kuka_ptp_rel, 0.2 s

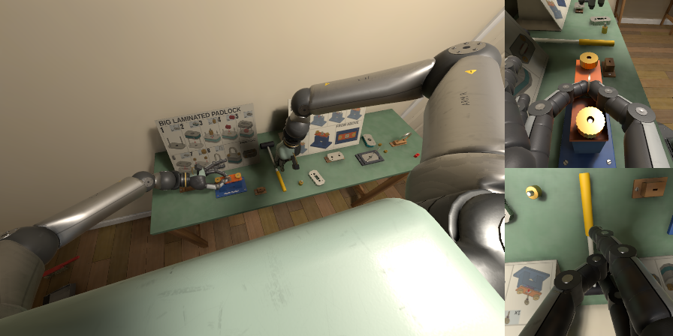R joints 97 50 -121 114 -63 -8 64, 464 -263 990, 5 1 -100, 4 100 1, 0, tips 0 25 136, 23 9 155, 0 33 156, -23 9 155. L joints 47 39 -83 81 -27 36 120, 484 -3 953, -6 -95 -31, -100 8 -3, 0, tips 0 7 144, 23 -78 145, 0 -6 146, -23 -78 145. Torso joints 891. Base. Head -16 58. Camera 121 -20 1603, 50 -15 -85, -28 -96 0

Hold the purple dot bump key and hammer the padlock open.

R: SET_thumb({thumb_x 0.0, thumb_y -2.5, thumb_z 2.6})
R: SET_index({index_x 0.0, index_y 1.9, index_z 0.0})
R: SET_middle({middle_x 0.0, middle_y 2.1, middle_z -0.3})
R: SET_ring({ring_x 0.0, ring_y 2.2, ring_z 0.6})
